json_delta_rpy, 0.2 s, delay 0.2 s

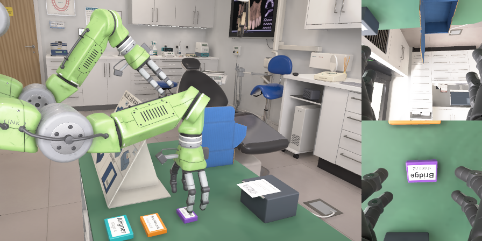R 577 -22 809, 0 0 -100, -14 99 0, 86, tips 19 -51 147, 18 51 147, -18 51 147, -18 -51 147. L 556 259 1071, 68 0 -73, 0 100 1, 126, tips 18 74 147, 18 -74 147, -18 -74 147, -18 74 147. Base. Camera 363 -684 1216, 26 93 -27, 96 -26 3

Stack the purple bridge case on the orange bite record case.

{"right": {"position": {"x": 0.4, "y": 0.2, "z": -14.1}, "grip": 0.62, "thumb": {"thumb_x": 0.0, "thumb_y": 6.8, "thumb_z": 0.0}, "index": {"index_x": 0.0, "index_y": -5.6, "index_z": 0.0}, "middle": {"middle_x": 0.0, "middle_y": -5.6, "middle_z": 0.0}, "ring": {"ring_x": 0.0, "ring_y": 5.4, "ring_z": 0.0}}, "left": {"position": {"x": 0.4, "y": 0.1, "z": -0.3}}}
